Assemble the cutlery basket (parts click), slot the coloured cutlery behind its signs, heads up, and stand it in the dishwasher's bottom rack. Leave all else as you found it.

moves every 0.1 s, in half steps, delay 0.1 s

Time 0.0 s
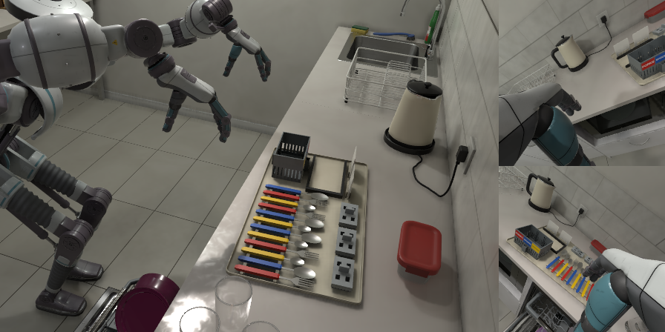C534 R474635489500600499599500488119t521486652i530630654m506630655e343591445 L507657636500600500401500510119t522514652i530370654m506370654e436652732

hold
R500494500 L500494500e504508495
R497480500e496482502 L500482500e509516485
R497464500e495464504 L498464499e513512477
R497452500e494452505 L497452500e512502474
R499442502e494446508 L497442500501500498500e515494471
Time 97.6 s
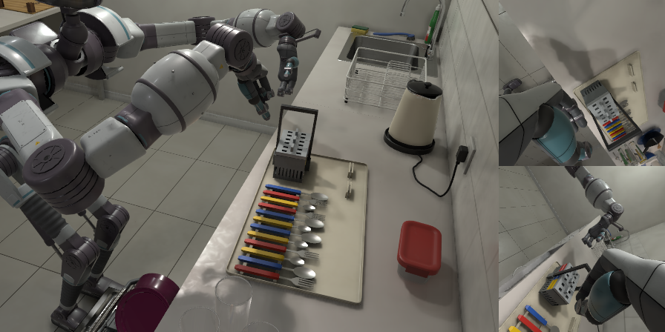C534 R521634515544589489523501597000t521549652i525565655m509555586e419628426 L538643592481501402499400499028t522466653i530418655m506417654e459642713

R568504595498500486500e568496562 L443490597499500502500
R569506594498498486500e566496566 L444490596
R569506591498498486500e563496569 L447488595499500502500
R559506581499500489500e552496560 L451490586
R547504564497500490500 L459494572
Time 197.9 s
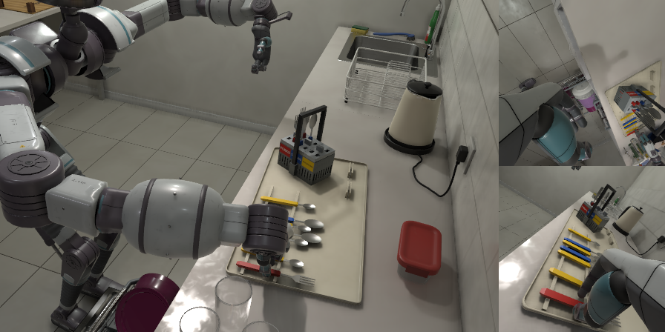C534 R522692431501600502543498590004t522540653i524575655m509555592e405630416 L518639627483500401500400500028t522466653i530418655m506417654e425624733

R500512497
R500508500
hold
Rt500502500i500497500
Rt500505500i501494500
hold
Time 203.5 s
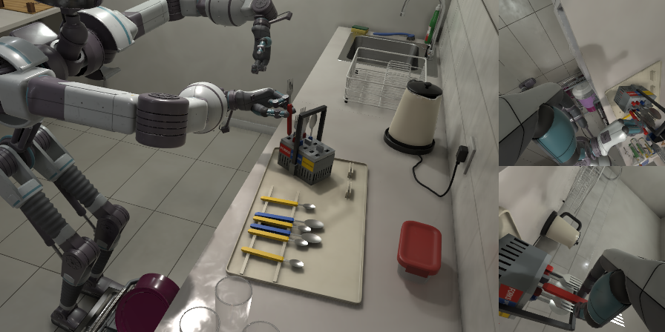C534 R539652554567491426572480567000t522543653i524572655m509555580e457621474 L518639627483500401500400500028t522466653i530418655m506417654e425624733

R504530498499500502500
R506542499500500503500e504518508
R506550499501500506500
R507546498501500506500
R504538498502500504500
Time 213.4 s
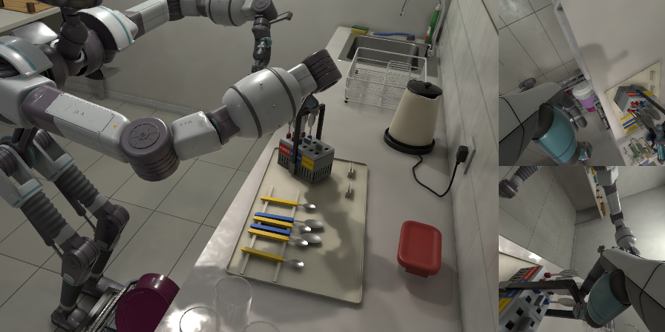C534 R554644545550577541437500577000t522542653i525570656m509554579e451634463 L518639627483500401500400500028t522466653i530418655m506417654e425624733

R496480505501526498500
R497484500501532498500e480492464
R499488502500536500500e475490463
R499492502500538500500e478488466
R500498503501538498500e477486465
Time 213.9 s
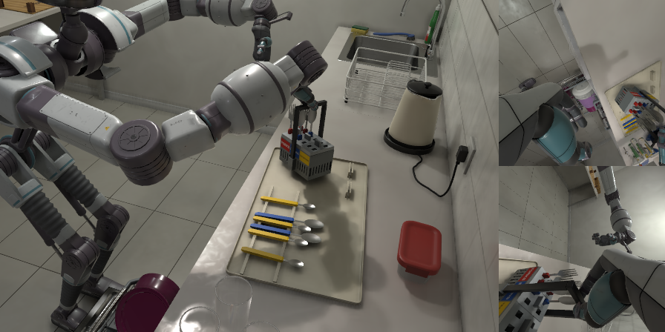C534 R554641546558577527456501590000t522542653i525570656m509555579e447633456 L518639627483500401500400500028t522466653i530418655m506417654e425624733

R500498503503538500500
R502494501503538500500
R500496500500538500500
R502496501500538500500
R500494503500538500500
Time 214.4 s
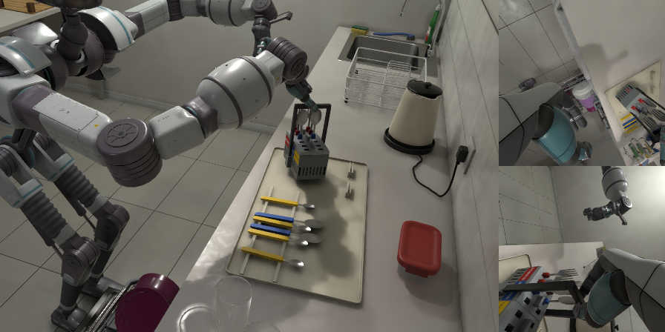C534 R555641545564577506490500600000t522542653i525570656m509555579e443628449 L518639627483500401500400500028t522466653i530418655m506417654e425624733

R500498503500538500500t503520493m500501500
R502496504500538497500
R503498502500538500500e502466507
R503496502500538500500
R503496502500540500500
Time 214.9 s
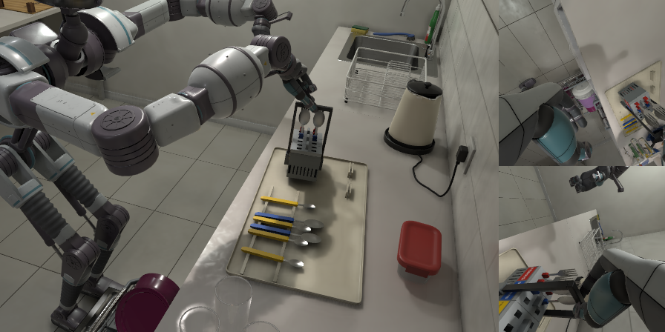C534 R556641545562577484525500597000t522542653i525570656m509556579e442620449 L518639627483500401500400500028t522466653i530418655m506417654e425624733

R503498502500540500500
R505498504500538500500e515472527
R506496502498538499500
R506494502498538499500
R503500502500540500500
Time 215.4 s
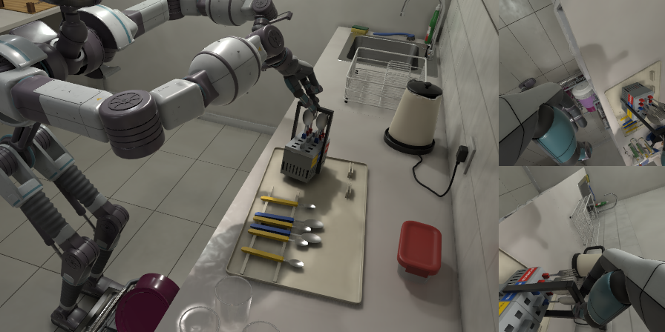C534 R557640544553577463557500582000t522542653i525570656m509556579e445613454 L518639627483500401500400500028t522466653i530418655m506417654e425623733

R506498502500540500500
R506498502497538500500
R506496502497538500500e523478548 Le498500499
R507496500500540500500
R507496500500540500500
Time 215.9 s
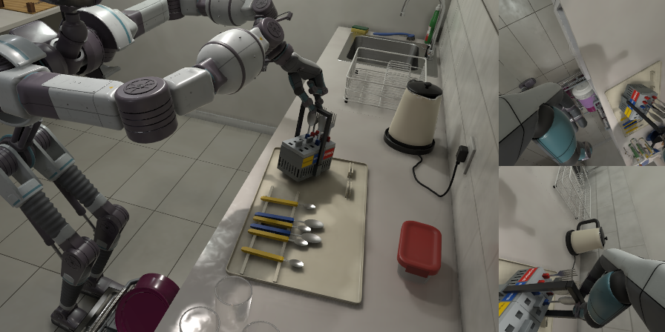C534 R558641543536577447582500557000t522542653i525570656m509556579e451609465 L518639627483500401500400500028t522466653i530418655m506417654e425623733

R507496500497538500500e523484555
R507496500497538500500
R507496500499538502500e520484559
R507498500499540502500
R508498499498540499500t504520493i503480492
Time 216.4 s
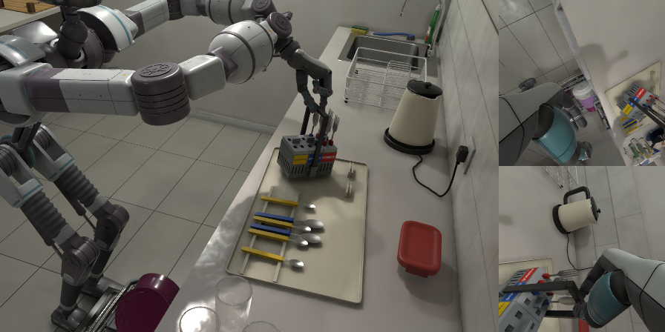C534 R560641543516577438597500525000t522542653i525570656m509556579e456606479 L518639627483500401500400500028t522466653i530418655m506417654e425624733

R510496500498538499500
R508496499499538502500
R508496499499538502500e514492567
R508498499498538499500
R508496499498538499500
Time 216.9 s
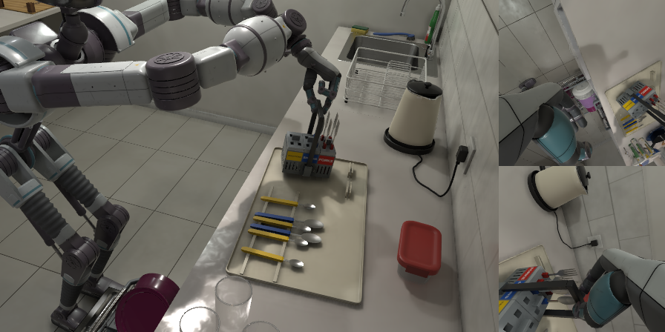C534 R561641542493577437599501489000t523542653i527570656m509556579e461605495 L518639627483500401500400500028t522466653i530418655m506417654e425624733

R507496498500534500500
R505496496500526500500
R504498498499516502500
hold
hold
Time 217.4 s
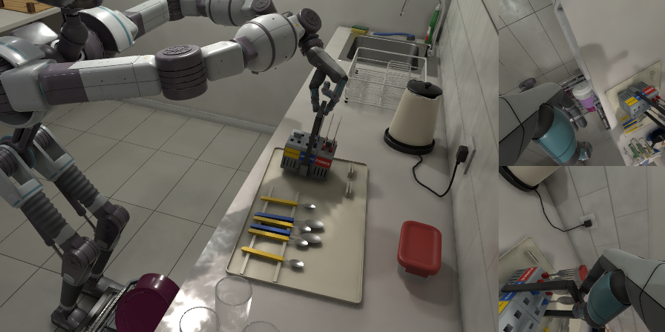C534 R562641541476577441593501463000t523542653i527570656m509556579e464606509 L518639627483500401500400500028t522466653i530418655m506417654e425624733

hold
hold
hold
hold
hold
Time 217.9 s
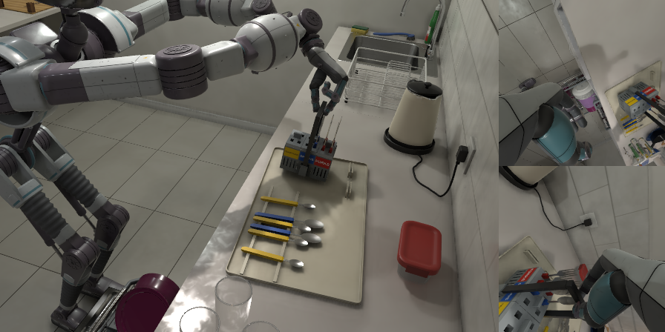C534 R562641541475576440593501463000t523542653i527570656m509556579e464606509 L518639627483500401500400500028t522466653i530418655m506417654e425624733

hold
hold
hold
R499506502500504500500t504518494i501481492
R499516502500508500500t503515495i500483493
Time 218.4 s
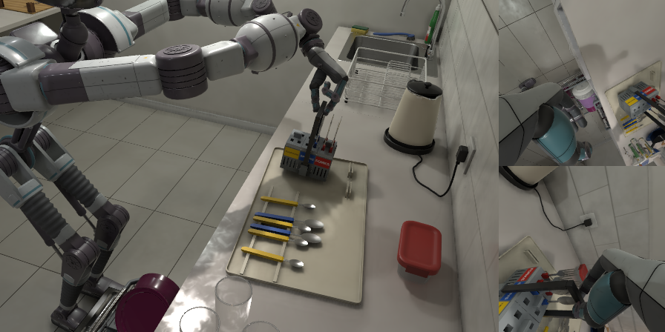C534 R562641541475576440593501463000t523542653i527570656m509556579e464606509 L518639627483500401500400500028t522466653i530418655m506417654e425624733

R491518505t503514496i500485495
R482512507t503513497i502487496
R481506505t502512497i502488496
R485508503t502508498i502490497e497500488
R490512503t500502500i500495499e499500494
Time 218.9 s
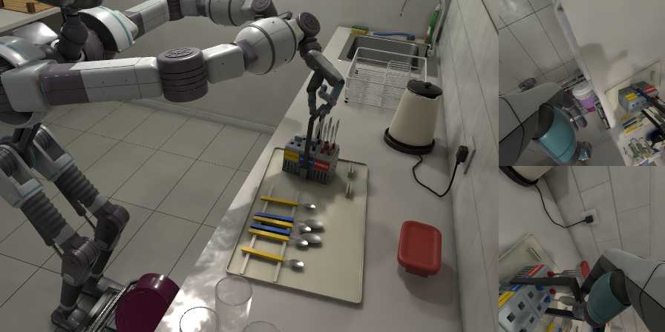C534 R560644543474577441591500460000t523543653i524572656m509556579e464608509 L518639627483500401500400500028t522466653i530418655m506417654e425624733

Rt500498500i500498499e498498496
Rt501497500i500498499
Ri500499499
Rt500498500
Rt500496500i500502500
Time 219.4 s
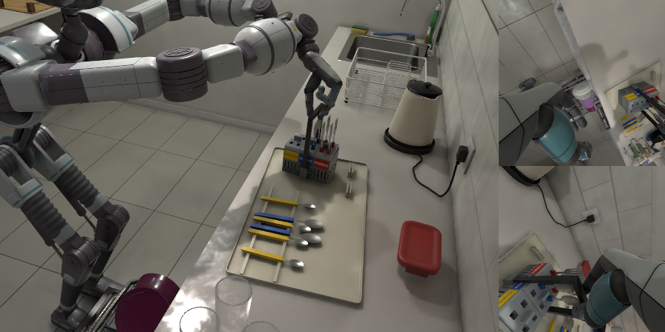C534 R559645543474576441591500460003t524541653i524574656m509556579e464607508 L518639627483500401500400500028t522466653i530418655m506417654e425624733

Rt499493500i499507499m500499503
Ri499508498m500498505
Rt498497500i499506498m500499510
R500496500
R500484500t499501500i500499500m500500504
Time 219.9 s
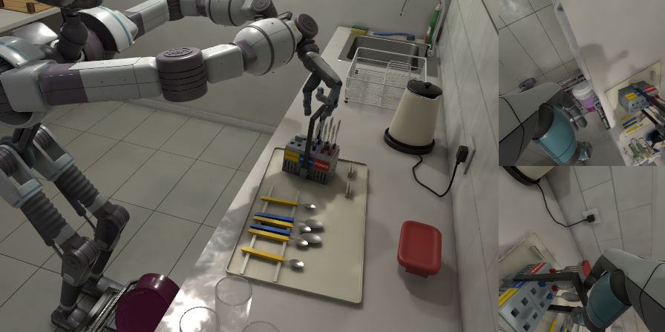C534 R559645543473576441591501460013t523534653i523583654m509554584e464607508 L518639627483500401500400500028t522466653i530418655m506417654e425624733

R498472499i500498501m500500503
R496464489503494500500i500497501m500500503
R493464477506486502500t500501500i500501500m499500504
R489474459512476504500t499504500i500498500e481468420
R482488448516470505500t500504500i501495500e472468395
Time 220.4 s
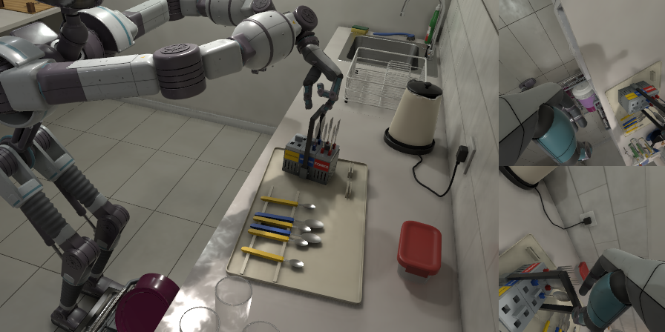C534 R558638541476577441593502464012t522535653i523581655m509554591e463604504 L518639628483500401500400500028t522466653i530418655m506417654e425624733

R480498441518466506500t500504500i501496500e466488380
R480506441518464506500t500503500i500495500e466508383
R483516444518464506500i500497499
R481522445520464507500t500499500i500499500
R482530448518464509500t500501500i500499500
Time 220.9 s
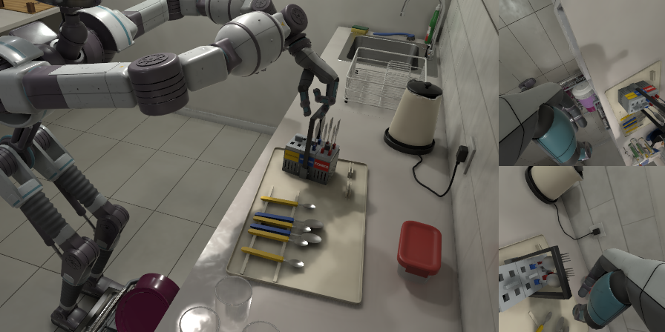C534 R554638527489584447599509494004t522541653i524576655m508554593e454602475 L518639627483500401500400500028t522466653i530418655m506417654e425624733

R482536448520464507500t500504499i500496499m500500498e462560408 Le501500498
R482542448518464506500t500499500i500501500m501500500
R482548448518464506500t500503499i500497499m500500499
R482548451518464506500t500498501i500502501m500500501
R482550451520464507500
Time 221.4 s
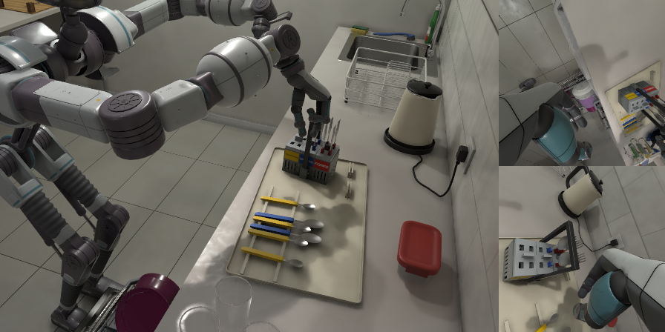C534 R549648514499591459595514529003t521541653i524575654m509554592e444615452 L518639627483500401500400500028t522466653i530418655m506417654e425624733

R482550451518464509500
R483550449517464508500
R483548449518466506500
R483548449520466507500e462544461
R482546451520464507500e466544469
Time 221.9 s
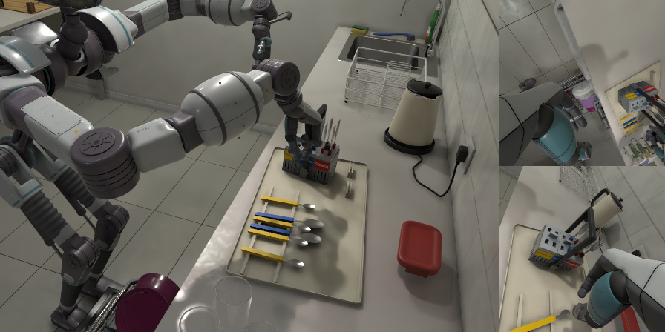C534 R545661502505596474579512560004t521540654i524576655m508554592e432630437 L518639627483500401500400500028t522466653i530418655m506417654e425624733

R482546451518464506500
R483546449518464506500
R485550451517464508500
R486550449517464508500
R487548452515466507500
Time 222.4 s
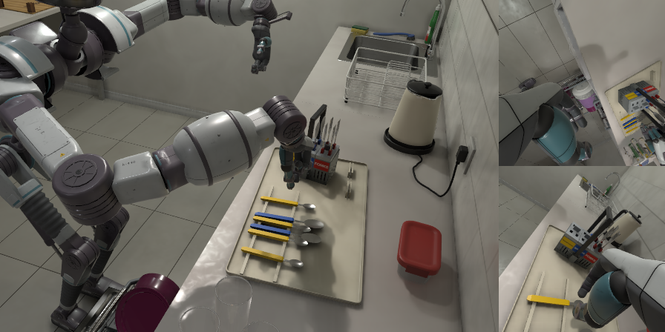C534 R540673490505600492555504584004t521540654i524576655m508554593e425642431 L518639627483500401500400500028t522466653i530418655m506417654e425624733

R489540461512472507500
R491530473509480505500
R495514486
R498506496500496503500
hold
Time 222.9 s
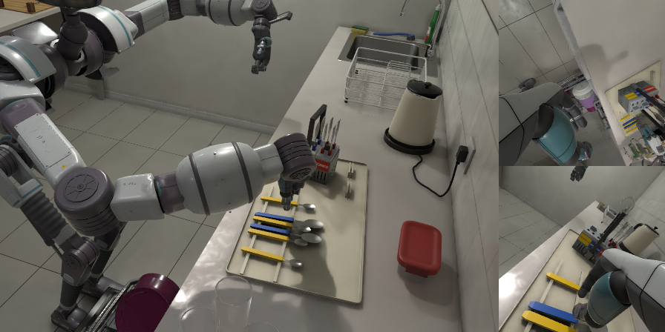C534 R537683482501600503535497594004t521540654i524576655m508554593e424650432 L518639627483500401500400500028t522466653i530418655m506417654e425624733

hold
R496516495e494500495
R493530490500498500500e486508492
R493536490
R498530496
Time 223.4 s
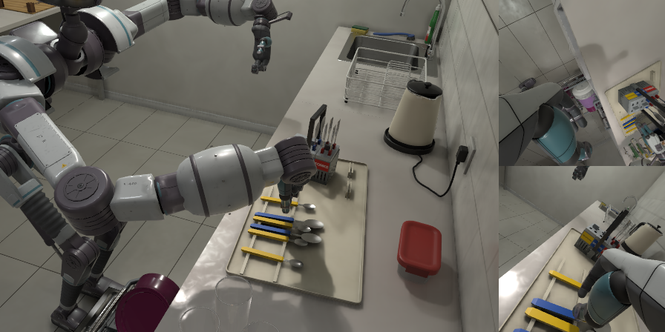C534 R536685481500600503534497594004t521540654i524576655m508554593e424650432 L518639627483500401500400500028t522466653i530418655m506417654e425623733

R502520504
R503512512
R503506520
R504498521
R502486514
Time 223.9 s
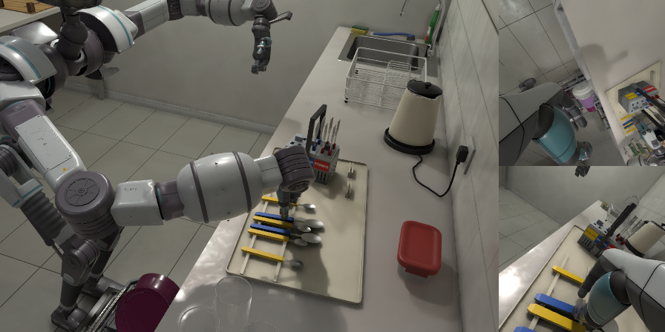C534 R536690482500600503534497594004t521540654i524576655m508554593e424653433 L518639627483500401500400500028t522466653i530418655m506417654e425624733

R501470506500498500500
R501462506500496500500
R503460510500494500500
R502474507
R502490501500498500500
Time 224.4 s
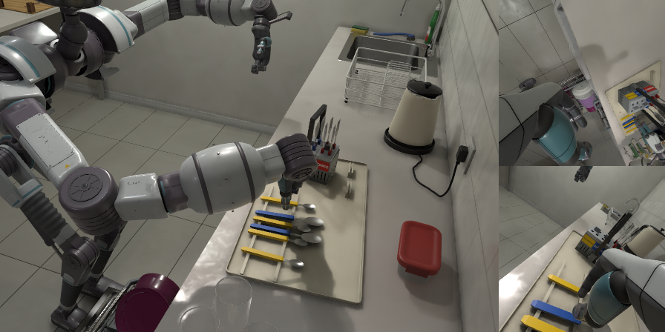C534 R537683485500600503531497595004t521540654i524576655m508554593e426650434 L518639627483500401500400500028t522466653i530418655m506417654e425624733

hold
hold
R499510492e494498495
R498520483500504500500
R497532475500506500500
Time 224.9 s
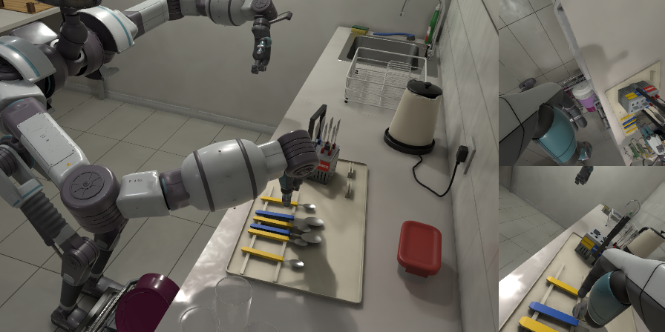C534 R537683485500600503530497595004t521540654i524576655m508554593e426649434 L518639627483500401500400500028t522466653i530418655m506417654e425624733

R495538474500506500500
R499534482
R499524494
R500518503
R501514506
